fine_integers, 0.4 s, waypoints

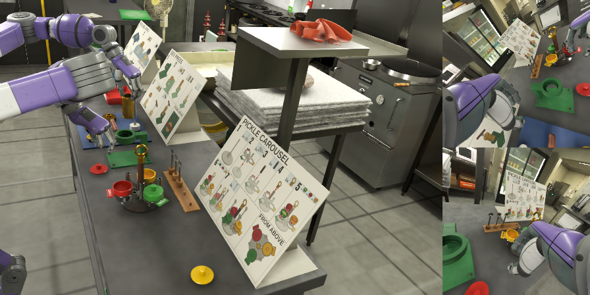R 408 -16 141, 19 9 -98, 67 -74 6, 30, tips 15 25 124, 24 69 125, 6 69 125, -10 40 66. L 538 222 203, 0 0 -100, -66 75 -1, 33, tips 15 -23 124, 24 -70 125, 6 -70 125, -10 -40 66. Base. Camera 250 -1068 748, 41 77 -49, 90 -42 11
40802,-1585,14063,-28952,-11275,-3353,2979,1489,2451,12411,2395,6919,12545,622,6941,12532,-978,4028,6565,53818,22195,20256,-11069,29373,-87,3259,1484,-2284,12401,2370,-7049,12526,603,-7037,12539,-986,-4023,6580,0,0,0

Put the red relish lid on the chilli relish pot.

39677,5658,6431,-29428,-9134,-4088,2962,1502,2443,12410,2393,6881,12544,620,6945,12529,-980,4018,6511,53813,22162,20203,-11070,29383,-90,3260,1491,-2238,12419,2358,-7059,12548,605,-7032,12543,-984,-4022,6589,5,-7,-2
